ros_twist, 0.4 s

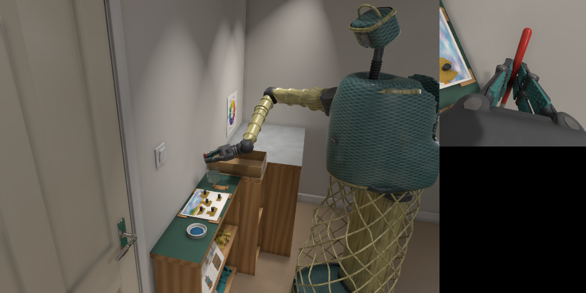R 705 -415 197, 95 -11 -28, 10 -76 64, 13. Camera 1033 1161 944, -23 -89 -38, -97 24 1

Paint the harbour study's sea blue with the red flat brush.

twist: {linear: {x: -0.035, y: -0.066, z: 0.040}, angular: {x: 0.45, y: -0.43, z: -0.37}}
gripper: {position: 0.000}
